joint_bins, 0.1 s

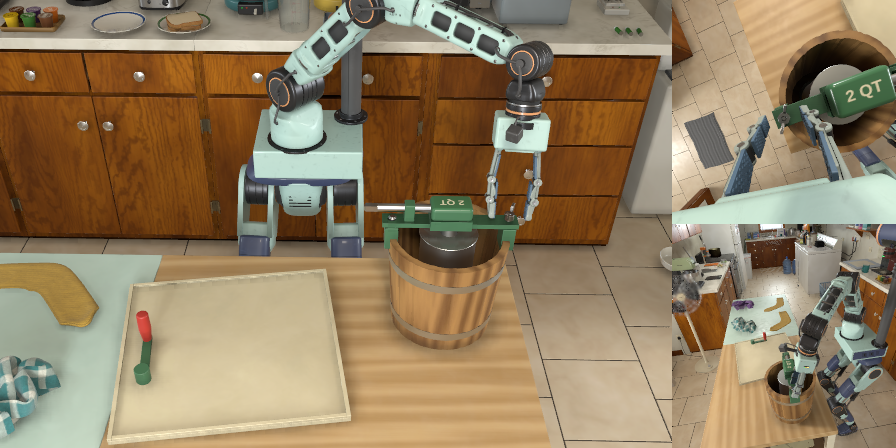R joints -47 37 5 63 -16 73 60, 483 445 284, 25 -3 -97, -10 -100 0, 56. Torso joints 338. Base. Camera 1650 133 1117, -80 -2 -60, -2 100 0

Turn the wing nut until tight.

133 139 131 108 136 146 121 103 128 128 128 128
